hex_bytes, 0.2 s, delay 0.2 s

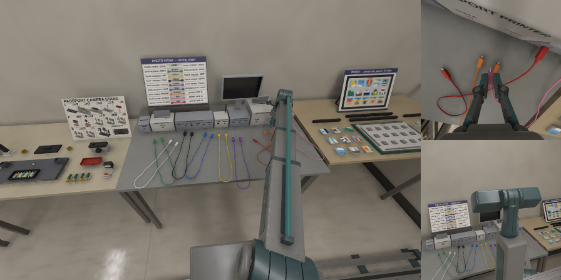R 412 730 815, -1 100 3, 90 0 44, 11. Base. Camera 1659, 0 73 68, 100 0 0

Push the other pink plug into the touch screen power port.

9106248087F97FF93DFF6800800800
